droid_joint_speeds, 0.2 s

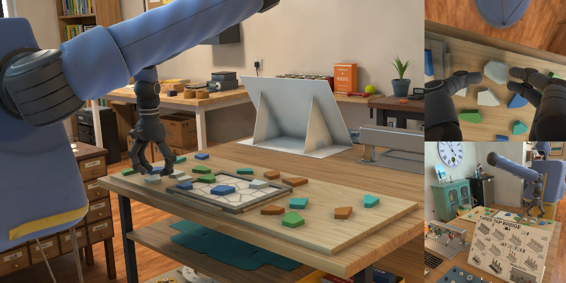R joints 110 9 -108 130 -66 6 103, 477 90 881, 0 1 -100, -27 96 1, 48, tips 0 -36 159, 15 35 161, -15 35 161. Torso joints 616. Camera -273 -1321 1341, 55 80 -23, 81 -58 -6

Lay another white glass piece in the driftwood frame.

[-0.03, -0.01, -0.02, -0.02, 0.00, -0.03, -0.02, 0.68, 0.000, 0.000, 0.000, 0.000, 0.000, 0.000, 0.000, 0.000, 0.000, -0.001]
